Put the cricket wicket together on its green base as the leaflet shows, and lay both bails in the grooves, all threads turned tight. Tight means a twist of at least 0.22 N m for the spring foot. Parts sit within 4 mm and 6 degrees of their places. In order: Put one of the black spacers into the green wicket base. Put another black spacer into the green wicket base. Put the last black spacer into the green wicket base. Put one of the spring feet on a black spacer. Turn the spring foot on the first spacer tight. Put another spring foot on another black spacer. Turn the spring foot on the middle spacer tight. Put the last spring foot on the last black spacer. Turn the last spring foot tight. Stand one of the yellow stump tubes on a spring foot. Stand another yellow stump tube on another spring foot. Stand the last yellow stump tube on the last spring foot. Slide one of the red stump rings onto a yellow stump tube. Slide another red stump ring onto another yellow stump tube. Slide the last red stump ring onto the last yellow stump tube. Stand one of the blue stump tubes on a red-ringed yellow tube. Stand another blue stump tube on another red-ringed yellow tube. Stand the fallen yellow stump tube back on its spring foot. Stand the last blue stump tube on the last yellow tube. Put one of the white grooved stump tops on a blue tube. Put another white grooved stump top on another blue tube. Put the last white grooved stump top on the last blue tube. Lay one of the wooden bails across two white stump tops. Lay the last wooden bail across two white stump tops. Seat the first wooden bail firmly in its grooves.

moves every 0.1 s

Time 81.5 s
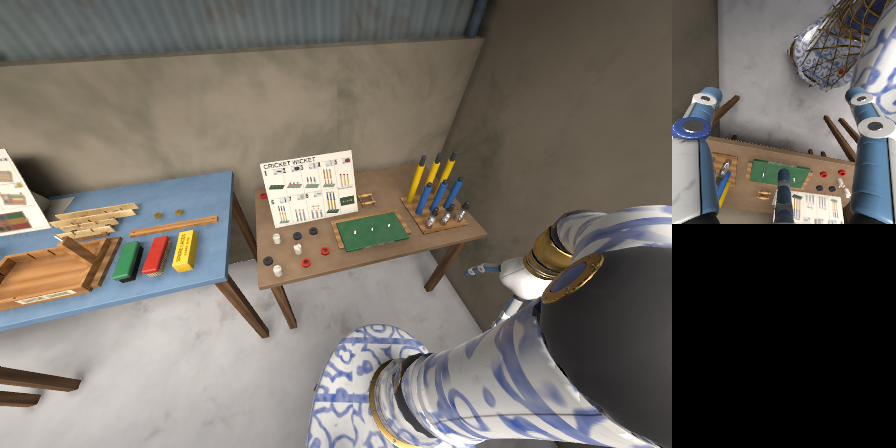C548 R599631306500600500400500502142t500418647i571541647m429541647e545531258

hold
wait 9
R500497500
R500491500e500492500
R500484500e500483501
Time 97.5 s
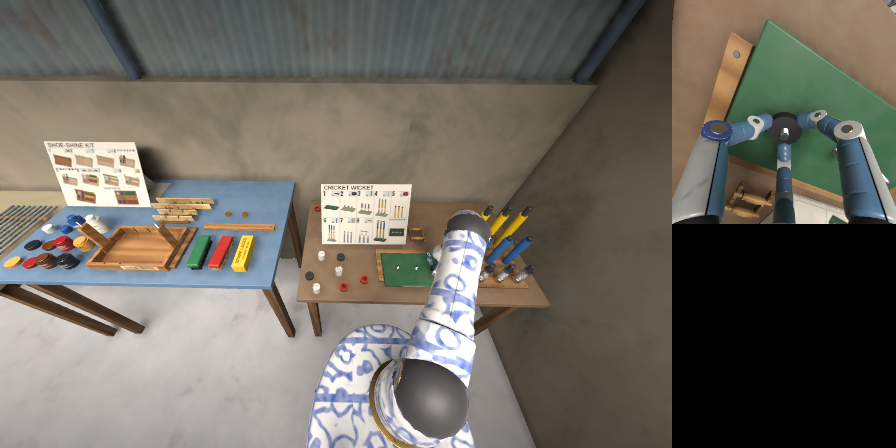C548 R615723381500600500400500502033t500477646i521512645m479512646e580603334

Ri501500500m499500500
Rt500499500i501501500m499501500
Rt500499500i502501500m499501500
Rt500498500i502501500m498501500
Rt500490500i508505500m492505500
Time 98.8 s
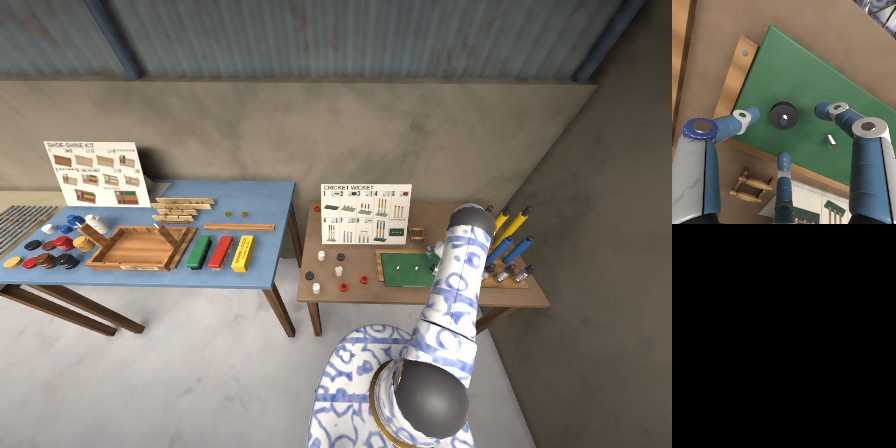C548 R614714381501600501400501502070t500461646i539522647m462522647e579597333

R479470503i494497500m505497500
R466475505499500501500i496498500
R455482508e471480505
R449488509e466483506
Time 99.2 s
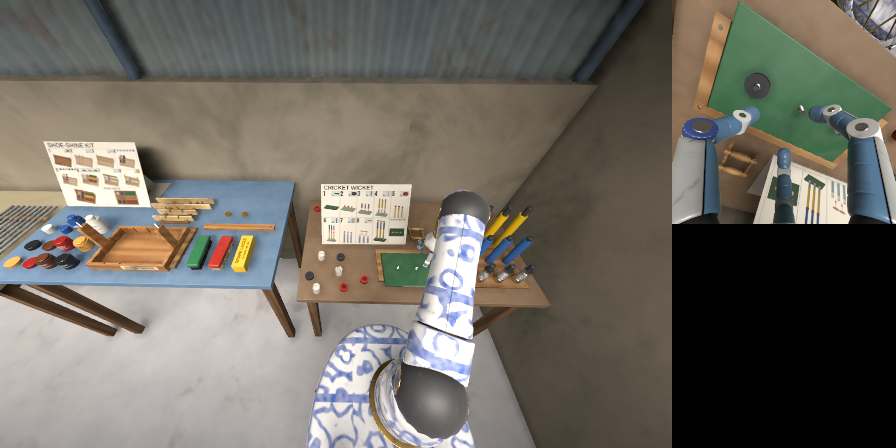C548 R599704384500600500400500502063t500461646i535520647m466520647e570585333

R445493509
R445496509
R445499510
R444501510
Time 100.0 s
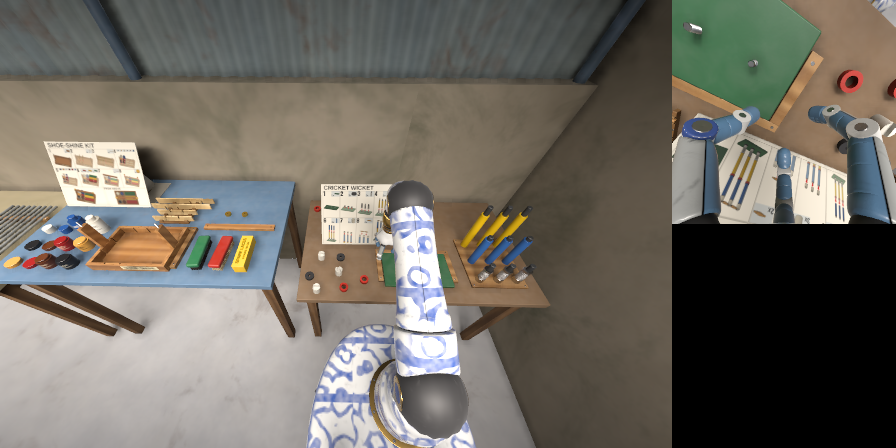C548 R552705392500600500400500502063t500461646i534520647m466520647e542582337

R445507509
R446508509
R446509509
R446511509
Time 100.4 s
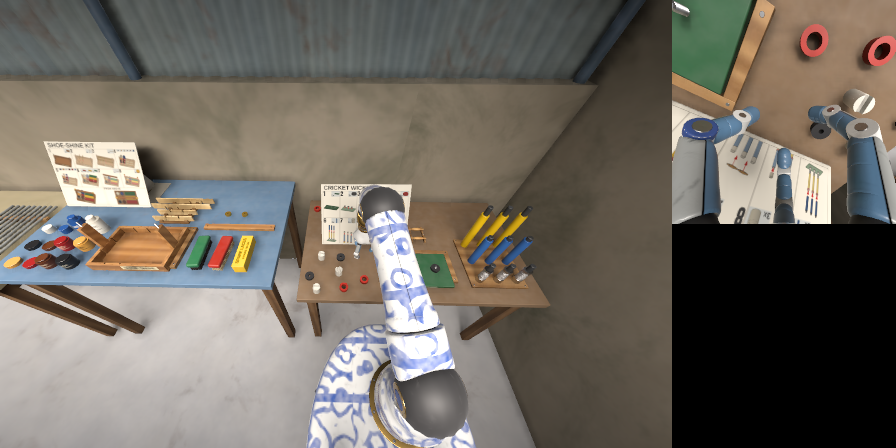C548 R529708395500600500400500502063t500461646i534520647m466520647e528587338

R447512509
R450514508
R460515506
R473515504e483520500
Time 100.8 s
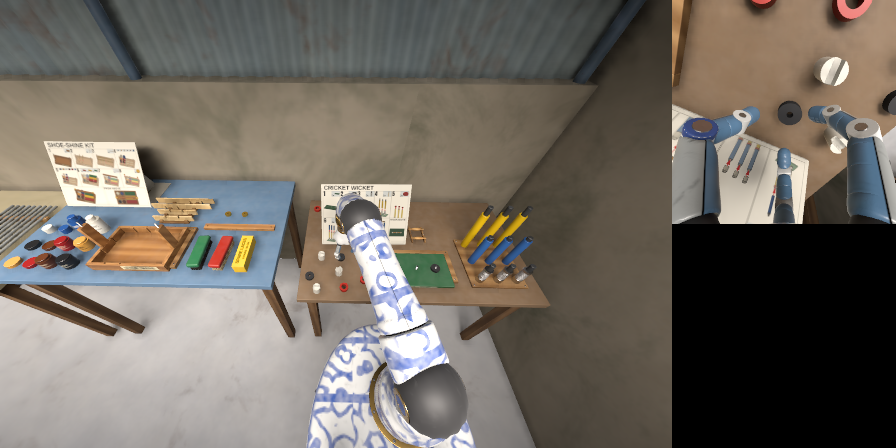C548 R510714398500600499400500502063t500461646i534520647m466520647e517596338

R486510503
hold
R500500500
hold
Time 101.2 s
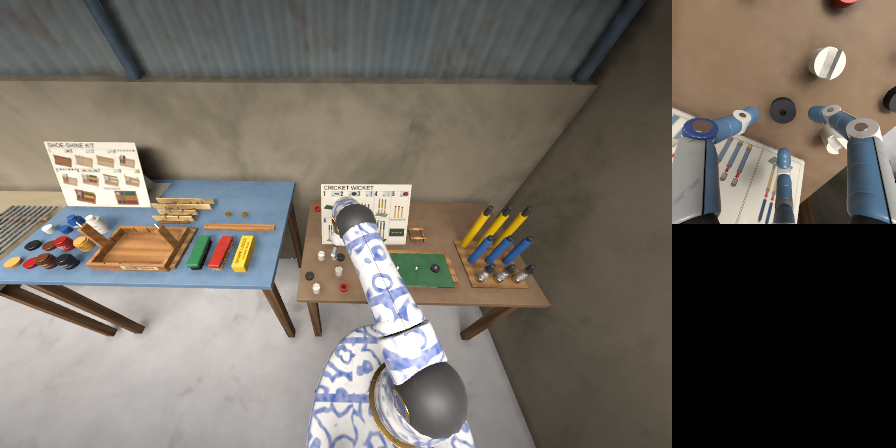C548 R508716399500600500400500502063t500461646i534520647m466520647e514599338

R500500500t500501500i498499500m502499500
R501506500t500504500i495497500m504497500
R502515500m504497500
R502519500t500504500i495497500m505497500
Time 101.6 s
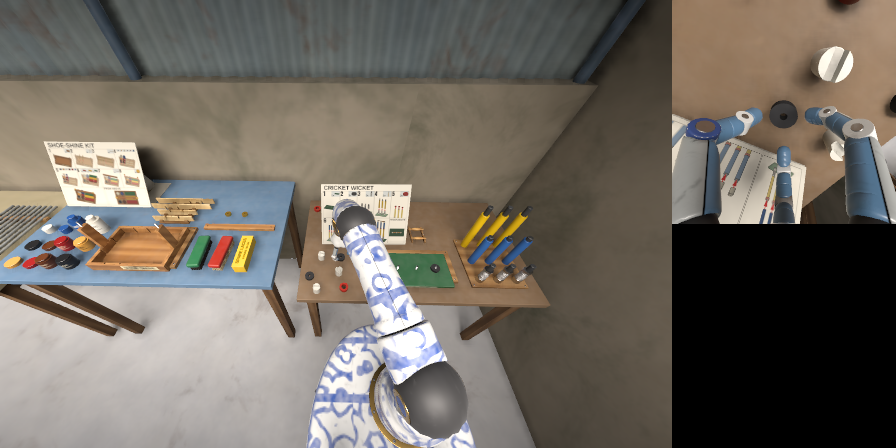C548 R508720399500600500400500502055t500464646i530517647m469517647e515602339

R501519500t500504500i495497500m505498500
R501516500t500504500i495497500m505498500
R501513500t500504500i495497500m505497500
R500507500t500504501i495497500m504497500
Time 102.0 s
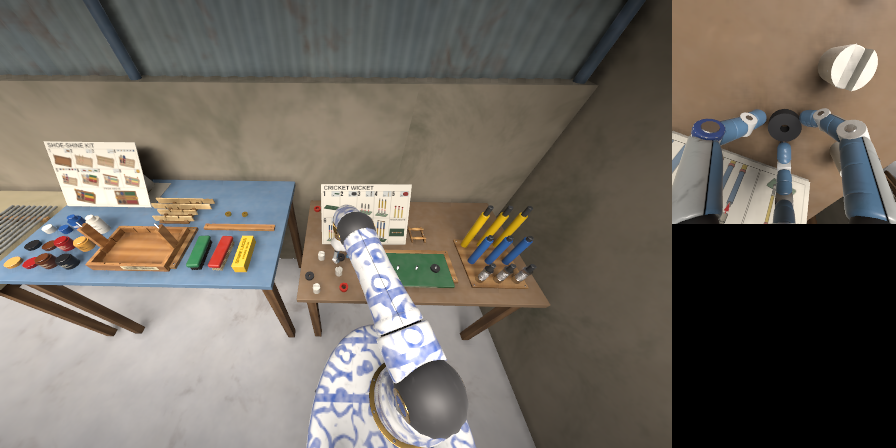C549 R508727399500600500400500502043t500469646i525514647m475515647e515608340

R500503499t500504501i495497500m504497500
Rt500505500i495497500m505497500
Rt500506500i495497500
R500501500t500504498i495497498m504498498
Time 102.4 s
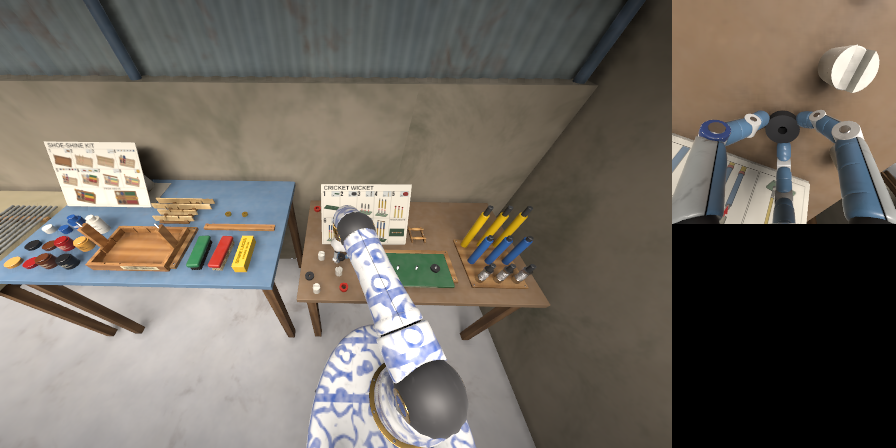C548 R508727399500600500400500502037t500472648i522512648m477513647e515608340

Rt500512495i484491492m515491492
R500500500t500520490i475486484m525485485
R501492500t500523489i472484482m528484483
R501482500m527484484
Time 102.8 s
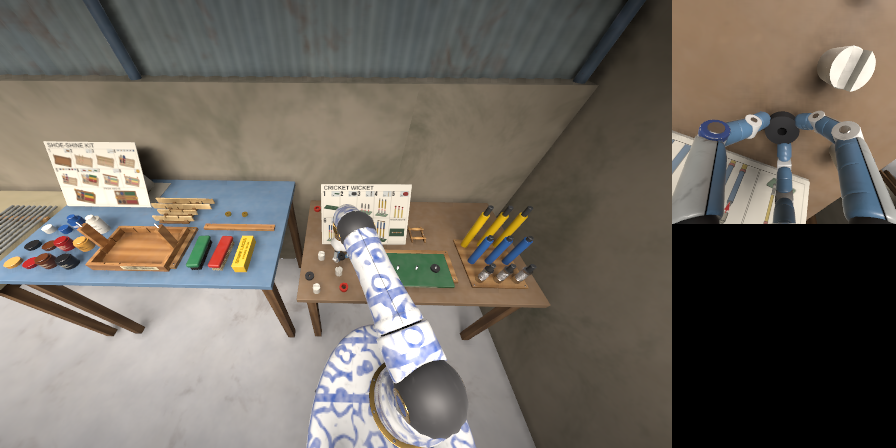C549 R509725399500600500400500502033t500474646i519511646m479513646e515607340

R507474499i474485484
R516470498
R529470496m526483484
R539473494i477485486m525480484
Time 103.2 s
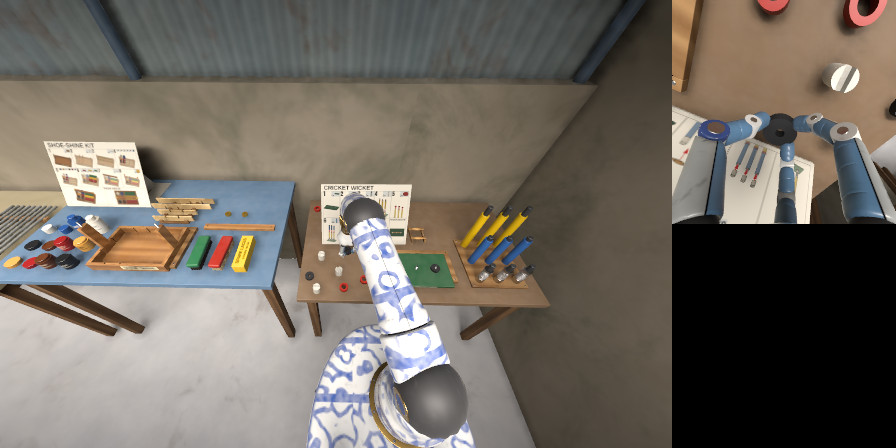C548 R517713398500600500400500502031t500473646i516511644m481516646e519595339

R547478493i480486488m524478484
R549483493m523477484e524480498
R550487492
R551490492
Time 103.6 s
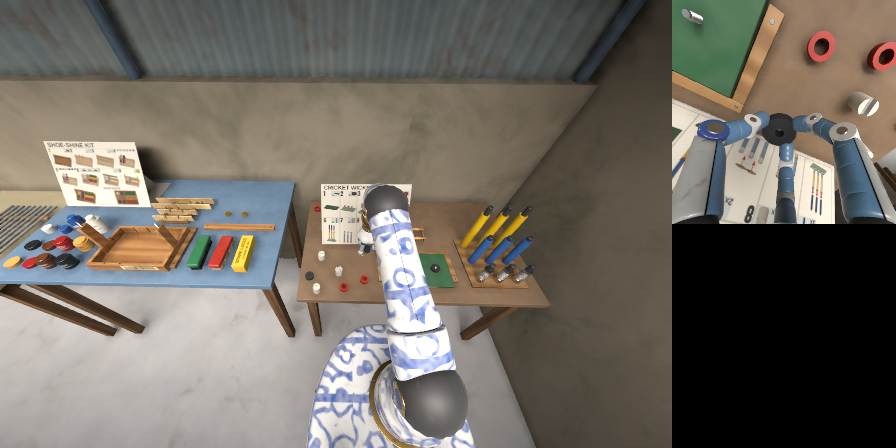C548 R538706394500600500400500502031t500473646i516510645m480515646e530585338

R552493492i481487488m523477483
R553495492
R552496493m523476483
R552497492
